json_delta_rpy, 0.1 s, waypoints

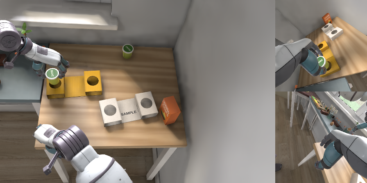R 325 63 56, 1 -1 -100, 39 92 0, 74, tips 22 11 153, 30 105 154, 6 106 154. L 591 181 114, 0 0 -100, -47 88 0, 47, tips 22 -23 153, 30 -90 154, 6 -92 154. Base. Camera 74 -228 1051, 52 5 -86, 29 -95 12

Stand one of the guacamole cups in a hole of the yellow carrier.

{"right": {"position": {"x": -0.1, "y": -0.1, "z": 0.4}, "thumb": {"thumb_x": 0.1, "thumb_y": -0.1, "thumb_z": 0.0}, "index": {"index_x": 0.1, "index_y": -0.7, "index_z": 0.0}, "middle": {"middle_x": 0.0, "middle_y": -0.2, "middle_z": 0.0}}, "left": {"position": {"x": -6.6, "y": -5.0, "z": -7.8}, "grip": 0.28, "thumb": {"thumb_x": 0.7, "thumb_y": -9.3, "thumb_z": -1.2}, "index": {"index_x": -0.3, "index_y": 4.9, "index_z": -0.1}, "middle": {"middle_x": 0.1, "middle_y": 3.1, "middle_z": -0.3}}, "base": {"forward": 0.5, "left": 1.2, "turn_left": 0.0}}
